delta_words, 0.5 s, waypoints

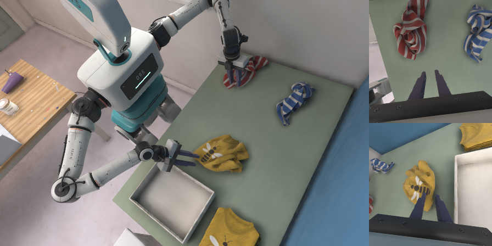R -143 939 348, 63 77 9, -51 50 -70, 30. L 80 862 704, 7 100 -5, 80 -8 -59, 29. Base. Camera 1004, -17 85 50, 98 20 0

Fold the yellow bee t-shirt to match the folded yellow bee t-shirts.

R right 11 up 24 away 2 tipnear 6 ccw 4 tipleft 5 open 3 L right 0 B500500500
